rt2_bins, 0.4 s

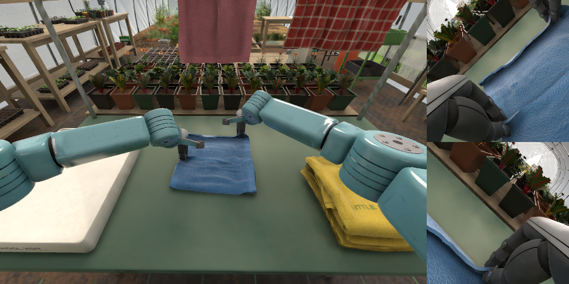R 764 -104 26, 11 1 -99, 99 0 11, 0, tips 15 36 125, 21 50 125, 4 48 124. L 644 100 20, 1 0 -100, -100 0 -1, 0, tips 15 -42 125, 20 -51 126, 4 -49 126. Base. Head 0 40. Camera 206 0 450, 77 0 -64, 0 -100 0

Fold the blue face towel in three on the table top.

0 128 128 128 128 128 128 255 128 128 128 128 128 128 128 128 128 126 127 138 129 134 128 255 128 128 128 128 128 128 128 128 128 128 128 128 128 128
